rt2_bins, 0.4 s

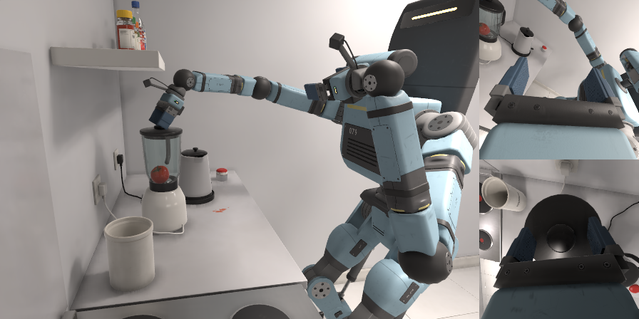R 882 -88 393, 53 19 -83, 33 -94 0, 88. L 456 290 543, 21 -97 -7, -89 -22 39, 94. Camera 839 1032 557, -21 -94 -26, -98 21 2

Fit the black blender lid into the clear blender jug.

0 105 120 133 128 128 128 17 128 128 128 128 128 128 0
